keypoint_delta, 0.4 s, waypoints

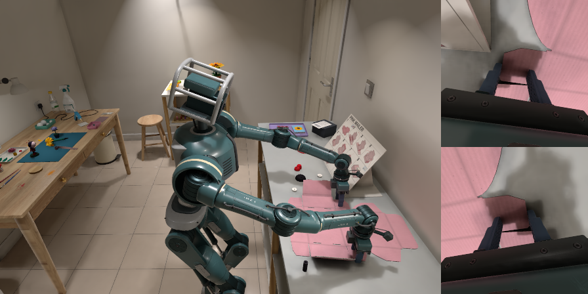R 476 920 748, 6 100 8, -14 9 -99, 46. L 522 919 1055, 4 99 -10, -15 -9 -98, 46. Base. Camera 935, -3 49 87, 100 5 0

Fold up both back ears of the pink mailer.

R501492502498498501501501510 L500492498499499499498501490 B500500500
